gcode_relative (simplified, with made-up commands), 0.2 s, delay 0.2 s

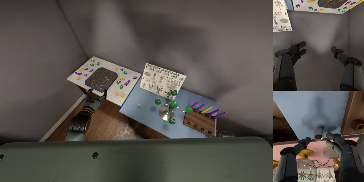R 130 -633 815, -17 -26 -95, 84 -55 0, 41, tips 0 -30 146, 12 28 147, -12 28 146. L 450 242 1177, 96 -8 -25, 13 98 17, 68, tips 0 43 146, 12 -41 147, -12 -42 147. Base. Camera 120 -3 1683, 54 -1 -84, -2 -100 0

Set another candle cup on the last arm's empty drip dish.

T1 G91 G1 X-0.5 Y0.4 Z-5.9 A0.0 B0.0 C0.0 S40.5
T2 G91 G1 X0.0 Y0.0 Z0.0 A0.0 B0.0 C0.0 S67.8
